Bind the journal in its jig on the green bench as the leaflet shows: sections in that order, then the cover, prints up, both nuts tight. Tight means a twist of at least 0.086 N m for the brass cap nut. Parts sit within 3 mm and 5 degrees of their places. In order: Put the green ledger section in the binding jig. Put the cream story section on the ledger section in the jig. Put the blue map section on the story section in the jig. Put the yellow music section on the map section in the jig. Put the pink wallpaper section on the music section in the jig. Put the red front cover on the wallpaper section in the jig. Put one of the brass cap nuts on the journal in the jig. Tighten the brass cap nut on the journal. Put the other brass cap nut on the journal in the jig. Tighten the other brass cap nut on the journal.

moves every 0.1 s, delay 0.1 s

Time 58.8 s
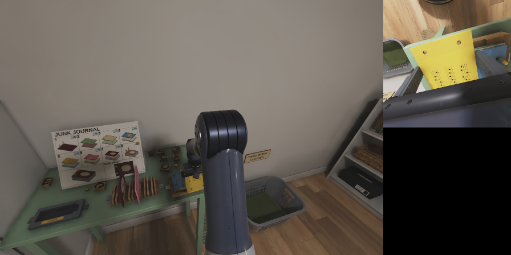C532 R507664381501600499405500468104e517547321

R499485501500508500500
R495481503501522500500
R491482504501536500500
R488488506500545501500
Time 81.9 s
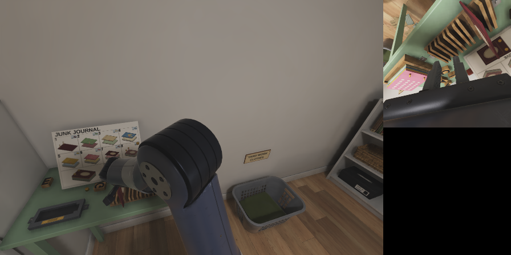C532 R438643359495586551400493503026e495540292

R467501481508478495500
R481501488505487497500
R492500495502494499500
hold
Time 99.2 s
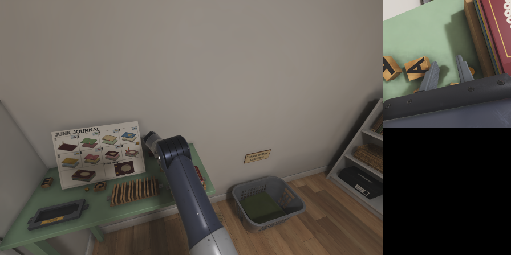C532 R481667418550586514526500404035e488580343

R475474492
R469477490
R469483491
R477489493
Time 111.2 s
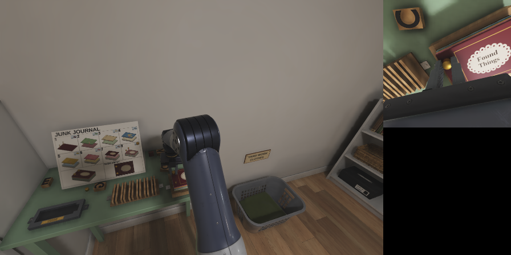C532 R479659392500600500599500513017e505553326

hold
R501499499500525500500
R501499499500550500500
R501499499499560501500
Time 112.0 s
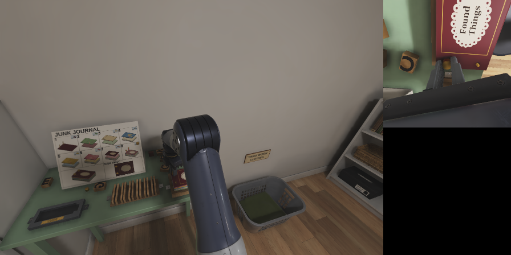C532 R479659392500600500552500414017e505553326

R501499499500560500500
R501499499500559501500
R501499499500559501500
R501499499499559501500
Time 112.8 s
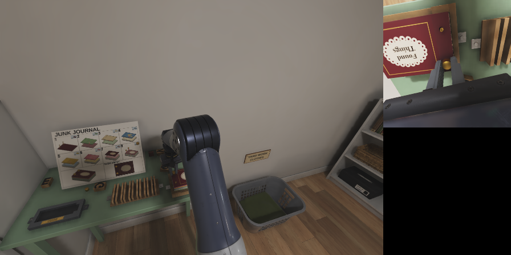C532 R479659392500600500405500469017e505553326

R501499499500559501500
R501499500500560501500
R501499500500559501500
R501499499500560501500
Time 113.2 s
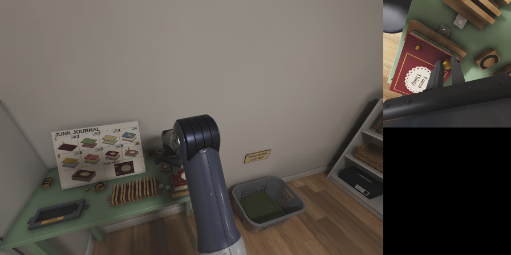C532 R479659392500600500416500554017e505553326

R501499499500560501500
R501499499500559500500
R501499499500560500500
R501499499500559500500
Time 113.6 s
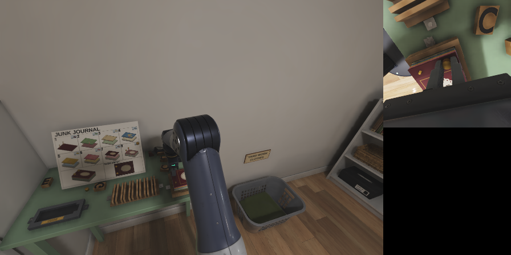C532 R479659392500600500491500600017e505553326

R501499499500552501510
R501499500500509501500
R501499500500465500500
R500500499500444499500
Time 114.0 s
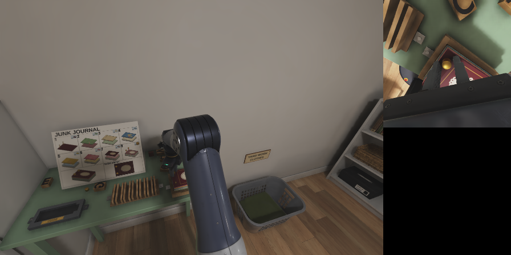C532 R479659392500600500529500596027e505553326

R500500499500440499500
R500499499500440500500
R501499499500441500500
R501499499500440500500
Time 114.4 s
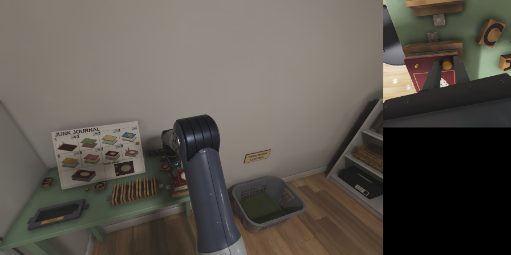C532 R479659392500600500444500583027e505553326

R501500500500441500500
R501500500500440500500
R501499499501440500500
R500499499501441500500
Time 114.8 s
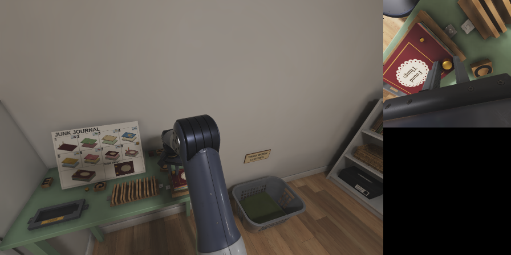C532 R479660392500600500400500508027e505554326

R500499499500440500500
R501499500500440500500
R501499500500440500500
R501500499501441499500
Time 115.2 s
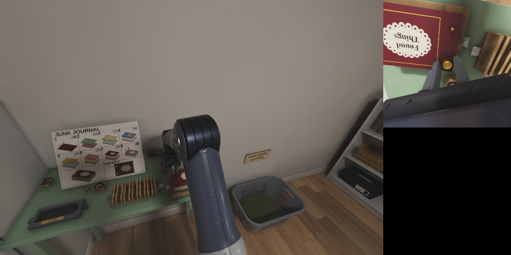C532 R479659392499600500432499426027e505553326

R501500499501442499500
R500499499500440500500
R500499499500440500500
R501499499501441500500
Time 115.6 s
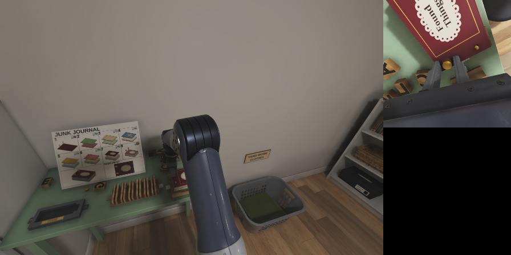C532 R479659392500600500515500401027e505553326

R501499499501440500500
R501499500500441499500
R501500500500442499500
R500500499500441500500
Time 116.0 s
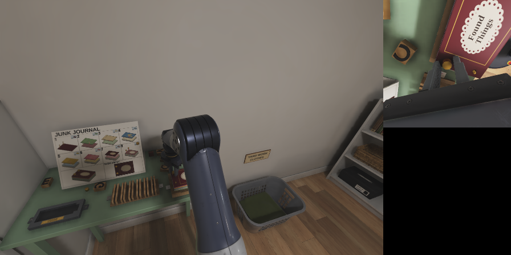C532 R479659392500600500587500450027e505553326

R501499499500445500473
R501499499501466500500
R501499500501487501500
hold
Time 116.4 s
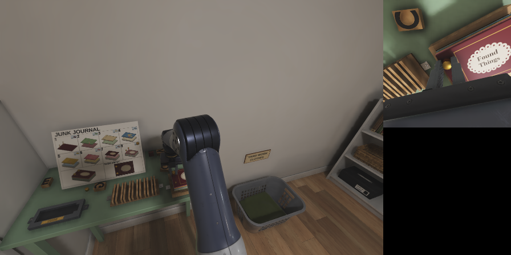C532 R479659392500600500599500512017e505553326

hold
hold
R501500499500525500500
R501500499499550500500
R501500499499559500500
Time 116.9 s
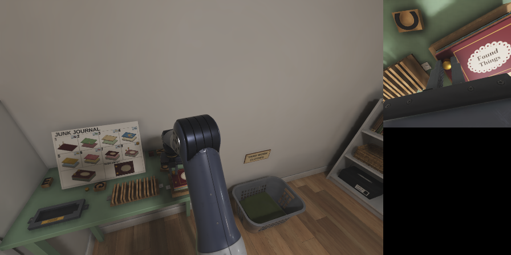C532 R479659392500600500600500498017e505553326

R501499499500559500500
R501500499500559500500
R501500499500559501500
R501499499500559501500
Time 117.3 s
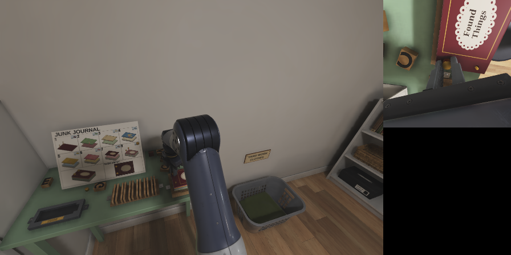C532 R479659392500600500552500414017e505553326

R501499499500560501500
R501500499500559500500
R501500500499560500500
R501499500499559501500
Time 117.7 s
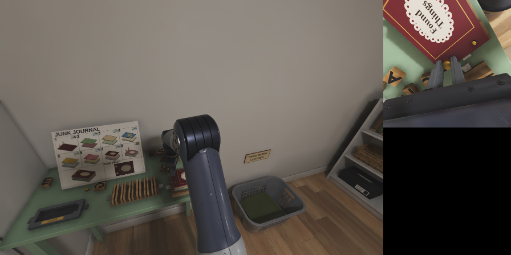C532 R479660392500600500476500403017e505553326

R501499500500560501500
R501499499500560500500
R501499499500560500500
R501499499500560501500
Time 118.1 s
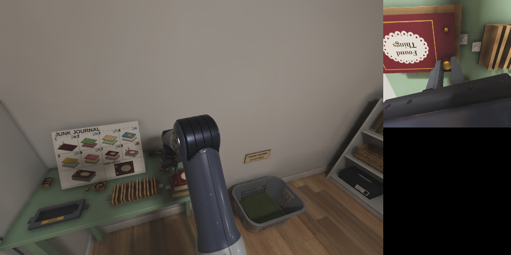C532 R479660392500600500409500458017e505553326

R501500500500559501500
R501500500500560501500
R501499500500560501500
R501499500500559501500
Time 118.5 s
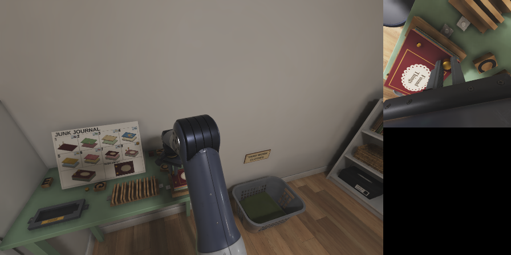C532 R479660392500600500411500545017e505553326

R501499500500559501500
R501499499500560500500
R501499499500559500500
R501499499500559500500
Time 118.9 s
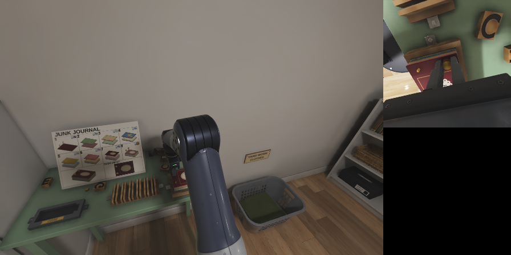C532 R479660392500600500491500600017e505553326

R501499499500551501510
R501499499500511500509
R501499500500465500500
R500500500500444500500
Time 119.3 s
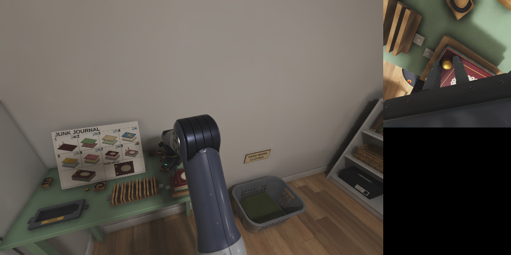C532 R479660392500600500529500596026e505553326

R501500499500441500500
R501500499500440500500
R501499499501440500500
R500499499501441500500
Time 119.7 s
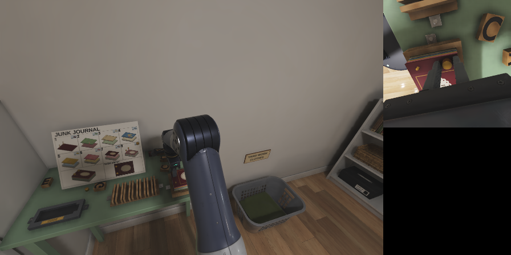C532 R479660392500600500453500588026e505554327

R500499499500440499500
R501499500500441499500
R501499500500441500500
R501499499500441500500
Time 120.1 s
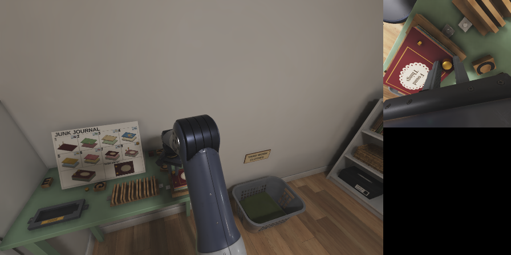C532 R479660392500600500402500518026e505553326

R501500499500441500500
R500500499500441500500
R500499500501440500500
R501499499501441500500
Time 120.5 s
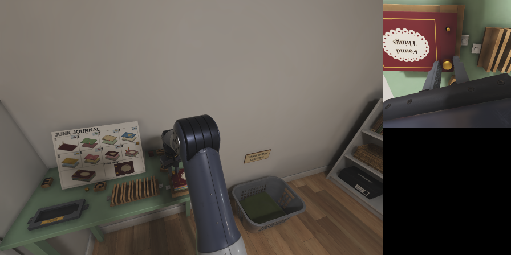C532 R479660392500600500424500435026e505554327

R501499499500440500500
R501499499500440499500
R501500500501441499500
R500500499501441500500
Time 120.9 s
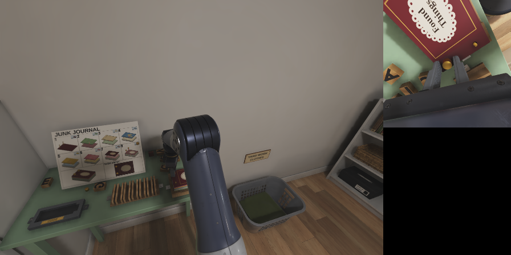C532 R479660392500600500515500401026e505553326

R501499499500440500500
R501499500500441500500
R501499500500441500500
R500499499501441500500
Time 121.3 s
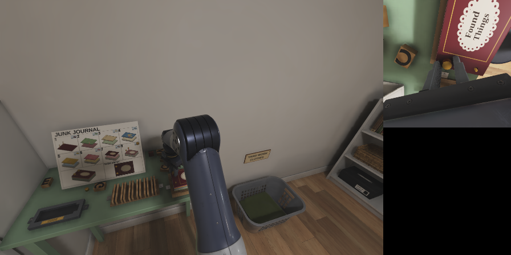C532 R479660392500600500581500441026e505553326

R500499499501444500474
R501500499500465500500
R501500500500488500500
hold
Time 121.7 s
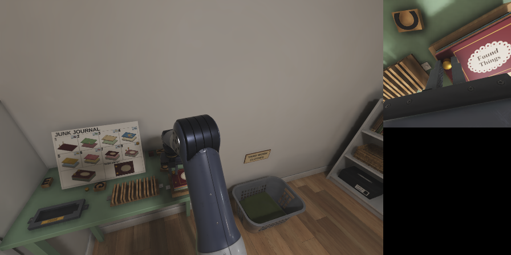C532 R479660392500600500599500511017e505553326

hold
hold
R501500499500525500500
R501500499500550500500
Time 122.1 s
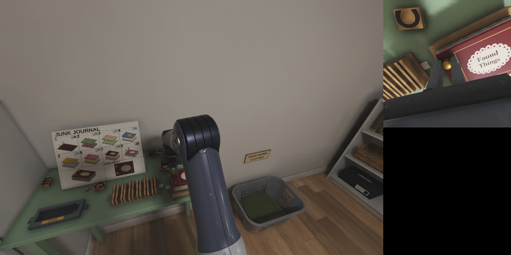C532 R479660392500600500600500497016e505553326

R501500499500558500500
R501500499500559500500
R501500499500559501500
R501500499500559501500
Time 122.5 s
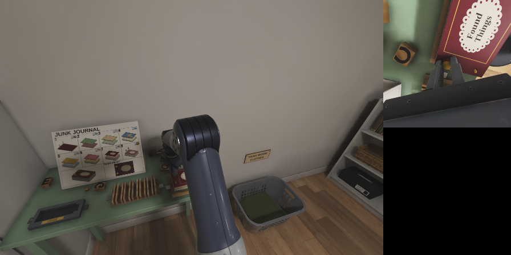C532 R479660392500600500570500429016e505553326

R501500499499560501500
R501500499499560500500
R501500499499559500500
R501500499500558500500
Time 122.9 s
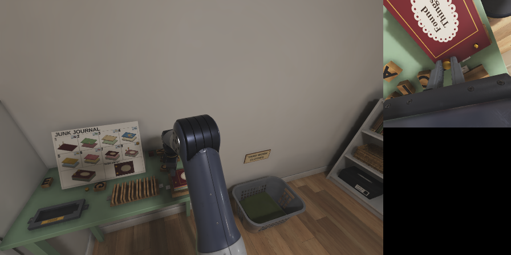C532 R479660392500600500487500401016e505553326

R501500499500559501500
R501500499500559501500
R501500499499559501500
R501500499499560501500
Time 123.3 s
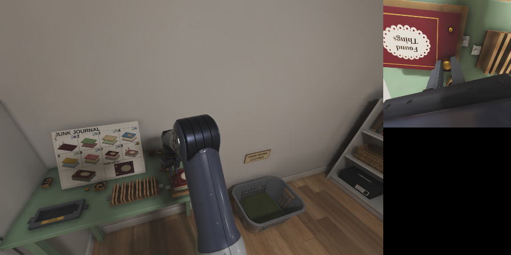C532 R479660392500600500415500447016e505553326

R501500500499560501500
R501500500500560501500
R501500500500560500500
R501500499500559500500
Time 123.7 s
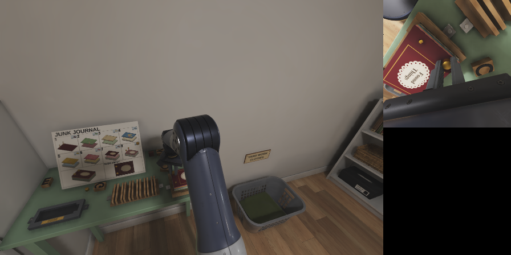C532 R479660392500600500406500533016e505553327

R501500499500560501500
R501500499500559501500
R501500499500560501500
R501500499500560500500
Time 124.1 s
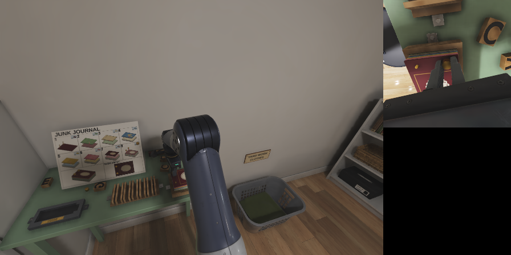C532 R479660392500600500467500594016e505553326

R501500499500560500500
R501500499500558500500
R501500499500544500500
R501499499500498500500
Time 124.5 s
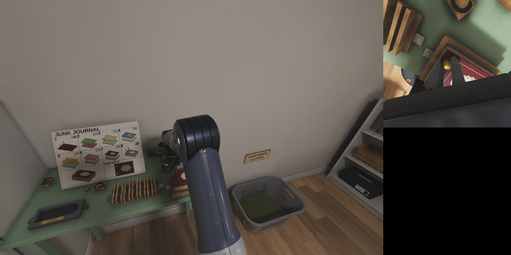C532 R479660392500600500549500587017e505553326

hold
hold
R500499500
hold
R500499500500499500514
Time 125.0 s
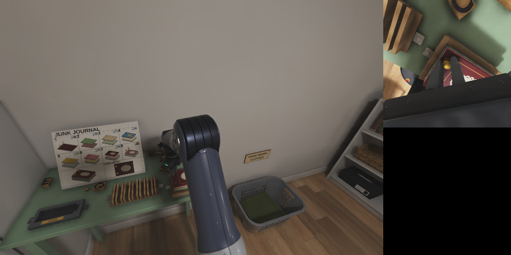C532 R479660392500600500540500592016e504553326

hold
hold
hold
hold
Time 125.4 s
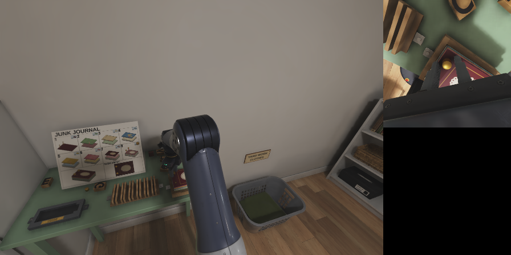C532 R479660392500600500539500592030e504554326

R501495499
R501488499500500500506
R497482498502493501500
R491479497504482501500
R481485494508467501500
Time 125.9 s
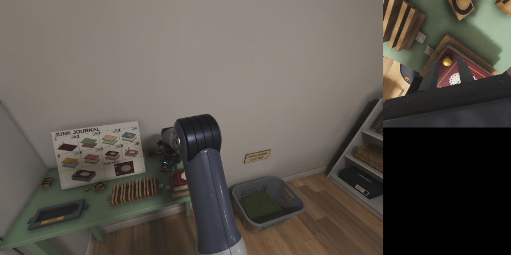C532 R478655392500600501535499594036e505552324

R470493492513454501500
R462499490516447500500
R459501489518445499500
R459502489518447497500
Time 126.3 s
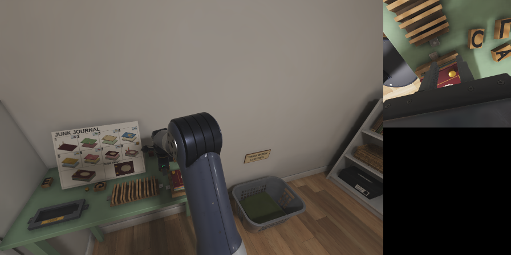C532 R466652389493598516473482595036e503547316

R458502488518448495500
R458502487519448493500
R458502487519449491500
R458502487518450490500
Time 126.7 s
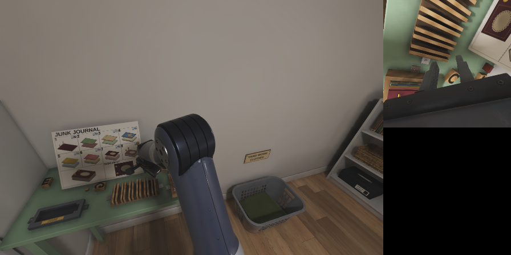C532 R447653384480592533414468539036e498546311

R458502486518450489500
R458502485518450487500
R460503485517452486500
R460503486516453485500
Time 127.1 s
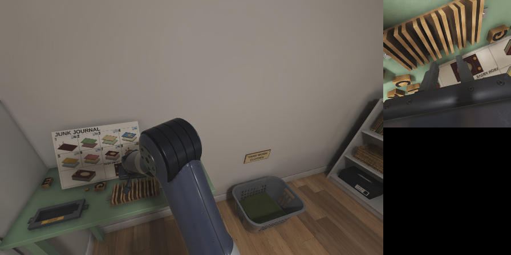C532 R429654378469587537409485461036e491548309

R459503485516453484500
R460503485517453483500
R461503486517454483500
R460503490517454481500
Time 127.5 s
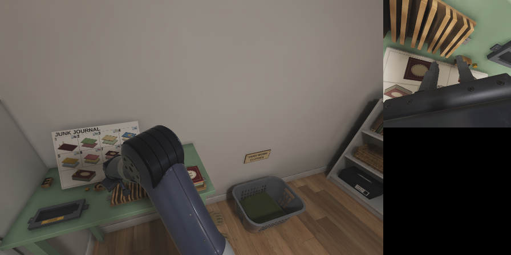C532 R411656372464587534458518411036e483552309

R461503496518456481500
R462503502518457480500
R462503507519458479500
R462503511520459479500
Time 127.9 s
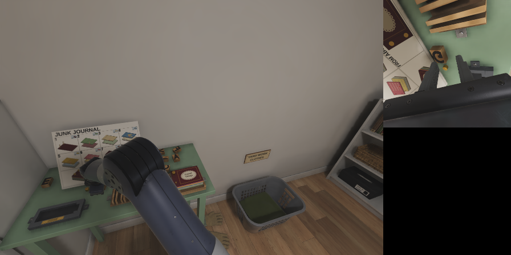C532 R393658370467588534530543415036e472561310

R462503513521459478500
R465504513521460476500
R469506512521462476500
R477510510521462476500
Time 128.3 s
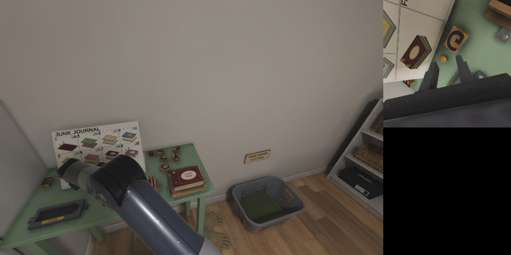C532 R376660375475587542584541466036e459576311

R485514507521462475500
R492513505518469479500
R497510502512478486500
R501505500507488492500
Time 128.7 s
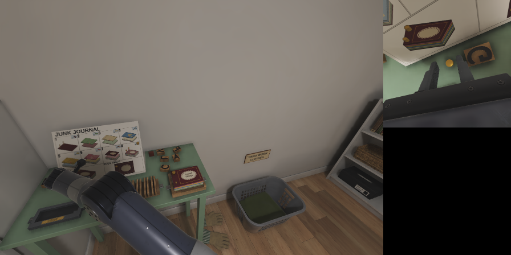C532 R369666379479582554597509524036e452588311

R502501500503496497500
hold
hold
hold
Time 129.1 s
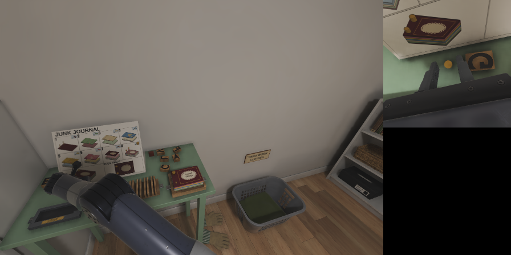C532 R369667379479580557594500535036e451588310

hold
R499506501
R497513503500500501494
R498515503
R500511501
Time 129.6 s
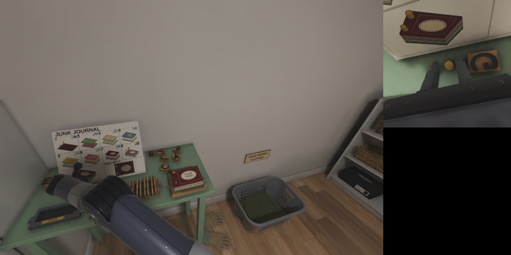C532 R367671380479580557594500535030e450591311

R501507499
R501505499500500500470
hold
hold
